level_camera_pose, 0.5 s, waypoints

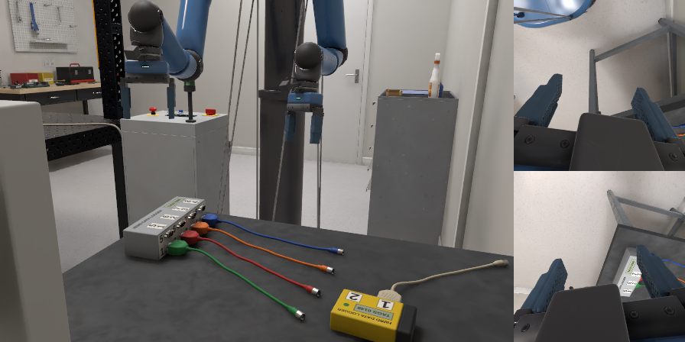R -257 131 1004, 1 99 -13, 100 0 7, 94. L 126 215 1145, -6 99 -16, 58 -9 -81, 94. Base. Camera 346, 0 26 97, 100 -1 0
R436533501501599487600500507094 L532554536494599484558491419094 B500500500

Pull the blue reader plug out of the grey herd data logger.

R435533501 L531554536 B549442586
